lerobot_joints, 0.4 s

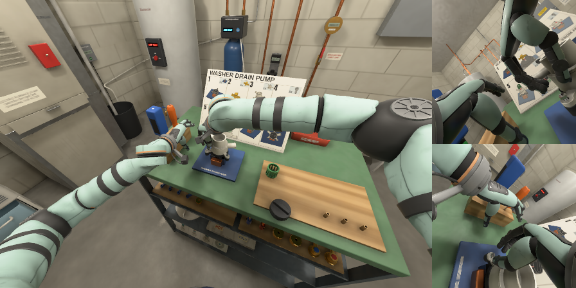R joints 112 24 -91 76 95 -56 59, 565 128 108, 0 0 -100, 76 65 0, 14, tips 12 26 105, 20 52 105, 5 53 105. L joints 38 52 -26 118 24 -64 77, 607 208 104, 61 -15 -78, -79 2 -61, 81, tips 13 11 103, 20 -89 104, 6 -90 106. Torso joints 194. Base. Head 10 32. Camera 181 17 479, 72 14 -68, 17 -99 -3
{"right_j1.pos": 112.0, "right_j2.pos": 23.9, "right_j3.pos": -90.6, "right_j4.pos": 76.4, "right_j5.pos": 94.9, "right_j6.pos": -55.6, "right_j7.pos": 59.5, "right_grip.pos": 18, "right_thumb_x.pos": 12.4, "right_thumb_y.pos": 25.9, "right_thumb_z.pos": 104.5, "right_index_x.pos": 19.5, "right_index_y.pos": 52.5, "right_index_z.pos": 104.7, "right_middle_x.pos": 5.5, "right_middle_y.pos": 53.1, "right_middle_z.pos": 104.8, "left_j1.pos": 38.2, "left_j2.pos": 51.6, "left_j3.pos": -26.0, "left_j4.pos": 117.8, "left_j5.pos": 23.9, "left_j6.pos": -63.7, "left_j7.pos": 77.3, "left_grip.pos": 100, "left_thumb_x.pos": 12.8, "left_thumb_y.pos": 10.6, "left_thumb_z.pos": 103.0, "left_index_x.pos": 20.4, "left_index_y.pos": -88.6, "left_index_z.pos": 104.5, "left_middle_x.pos": 5.6, "left_middle_y.pos": -89.8, "left_middle_z.pos": 105.5, "t1.pos": 193.9, "forward.pos": 0.0, "left.pos": 0.0, "turn_left.pos": 0.0, "pan.pos": 9.7, "tilt.pos": 32.1}

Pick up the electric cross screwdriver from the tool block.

{"right_j1.pos": 112.6, "right_j2.pos": 24.3, "right_j3.pos": -90.2, "right_j4.pos": 76.5, "right_j5.pos": 95.9, "right_j6.pos": -56.4, "right_j7.pos": 59.2, "right_grip.pos": 17, "right_thumb_x.pos": 12.5, "right_thumb_y.pos": 25.9, "right_thumb_z.pos": 104.8, "right_index_x.pos": 19.5, "right_index_y.pos": 52.6, "right_index_z.pos": 104.7, "right_middle_x.pos": 5.5, "right_middle_y.pos": 53.2, "right_middle_z.pos": 104.8, "left_j1.pos": 38.3, "left_j2.pos": 51.5, "left_j3.pos": -26.0, "left_j4.pos": 117.8, "left_j5.pos": 24.0, "left_j6.pos": -63.7, "left_j7.pos": 77.3, "left_grip.pos": 100, "left_thumb_x.pos": 12.8, "left_thumb_y.pos": 10.6, "left_thumb_z.pos": 103.0, "left_index_x.pos": 20.4, "left_index_y.pos": -88.7, "left_index_z.pos": 104.8, "left_middle_x.pos": 5.6, "left_middle_y.pos": -90.0, "left_middle_z.pos": 105.5, "t1.pos": 193.8, "forward.pos": 0.0, "left.pos": -0.1, "turn_left.pos": 0.0, "pan.pos": 9.7, "tilt.pos": 32.1}
